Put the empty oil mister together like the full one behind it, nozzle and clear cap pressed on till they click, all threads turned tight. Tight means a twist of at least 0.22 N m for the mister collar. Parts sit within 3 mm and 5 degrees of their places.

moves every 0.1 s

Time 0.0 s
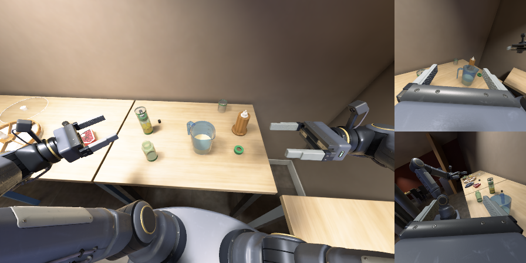C550 R557575308401508509511529595110e595538234 L434584326574508567567492427110e437533245

R500500499
B500500504
L500499499 B500500516
L500499499 B500500532
B500500547
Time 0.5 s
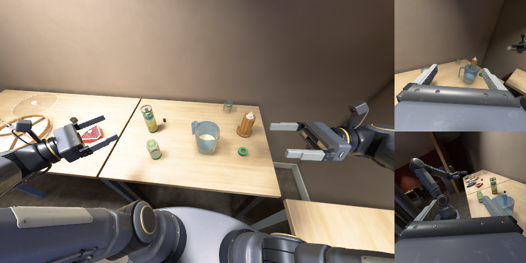C550 R557575307401508509511529595110e595538233 L434584326574508567567492427110e437533246

B500500559
B500500570
B500500573
B500500575
B500500571
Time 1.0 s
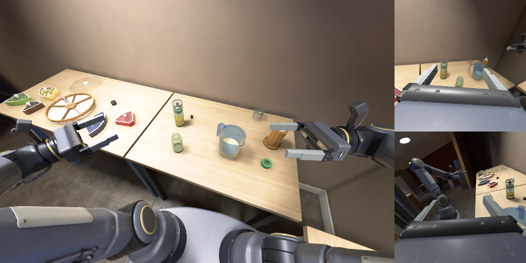C550 R557575307401508509511529595110e595538232 L434584326574508567567492427110e437533247

B500500562
B500500554
B500500539
B500500522
hold
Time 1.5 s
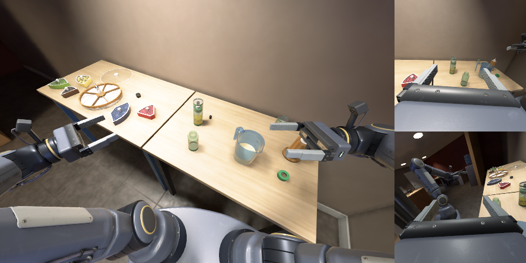C550 R557575307401508509511529595110e595538234 L434584326574508567567492427110e437533245

hold
hold
hold
R509504505499503497460 L507507503500501501480
R520510512499507494460 L515515507499502502500
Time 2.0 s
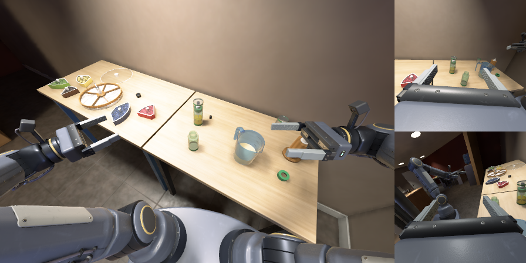C550 R559577309401510512514529595110e595538234 L435586327574509566567492426110e436533246

R532515520498511490460 L525524512499503503500
R539518524497513488500 L530529515499504504500
R544520527497515487460 L534533516498505505500
R544521527497515487463 L534534516498505505500
R545521527497515486500 L535534516498504505500
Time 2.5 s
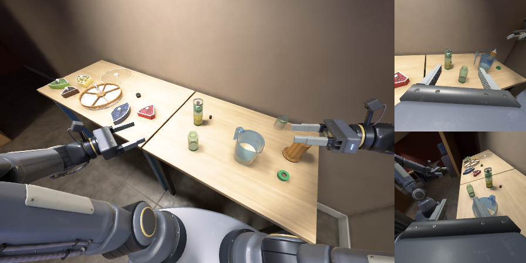C550 R580587322411532533542528586056e602542234 L451602335578516560561495421090e432533255

R544520526497515486500 L534534517498504505500
R544520525497515487500e512508503 L533534516498504505500
R545520526497516486500e512508504 L533536516498505505500
R545521526497515486500 L532537515499505505500
R544521524497515487500 L530537514499505505500
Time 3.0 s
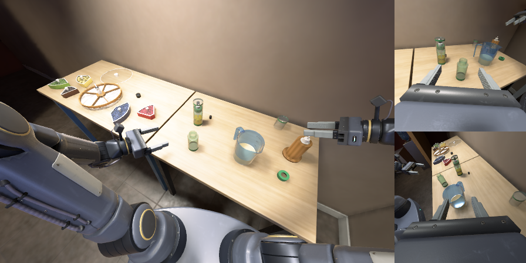C550 R601596334430551550566520572055e608546237 L467618343581524553555498417090e429535277

R544523524497515487500 L528539513498504505500
R543525523497516486500 L526541512498504505500
R541529521497515486500 L522543510498504505500
R537531518497515487500 L517543508499504504500
R526529512497512489500 L510536504499504503500
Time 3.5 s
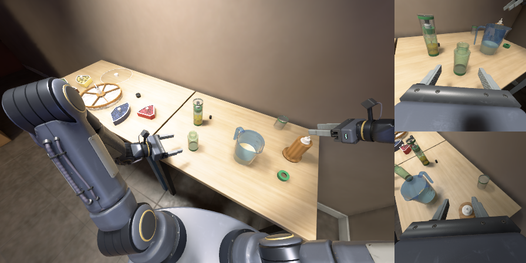C550 R622610346459567562586506551055e613550242 L480640349583532546549499413090e430545303

R514523506498509492500 L504525501499502503500
R505513501 L501513499
hold
hold
hold
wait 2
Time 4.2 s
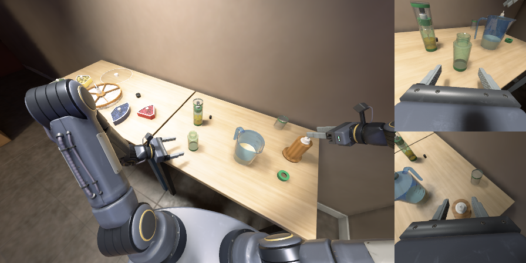C550 R626617347468571563590500544055e613550243 L481647350583535544547500412090e431550310

L499499499
R498498499 L498498499
hold
L499499499
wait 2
R499505499500500499490 L508503503500501500488
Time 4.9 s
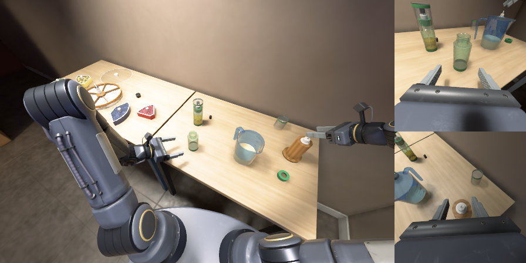C550 R626617347468571563590500544055e613549243 L481646350583535544547500412090e431549309

R499510499e506506500 L517506507
R499515500 L528511512
R499516500 L533513515
R499515500 L533512515
R499515499 L528510514
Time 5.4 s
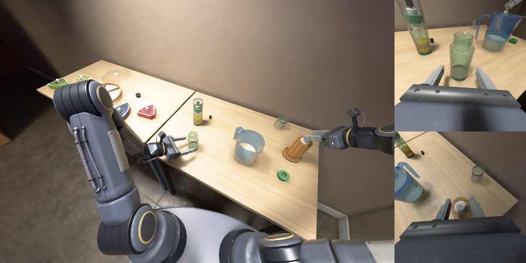C550 R626624348469571563590500544045e616552243 L494652356583535543546500411078e437555318

R499513499 L521508510
R499511498500500500466 L516507508501499500465
R499507499 L510504505
R500503499 L504501502500500500500
L501500500
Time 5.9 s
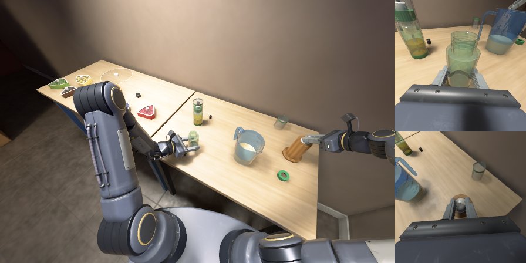C550 R626628348469571563590500544022e618554244 L502655360583534544547500412055e441558323

hold
hold
R500488499
R500473499
R499454500 L500500499
R498445499
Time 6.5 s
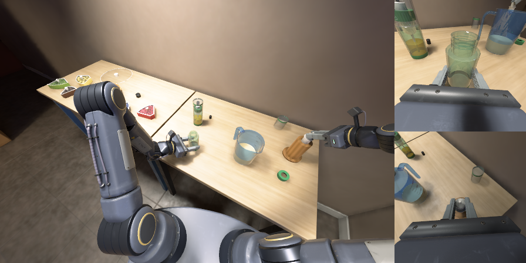C550 R626619348469571563590500544022e613550243 L502655360583534544547500412055e441558323

R494441499500498500500e483485496
R488443500500496500500
R475450502500494500500
R461458503500494500500
R449470504500493500500
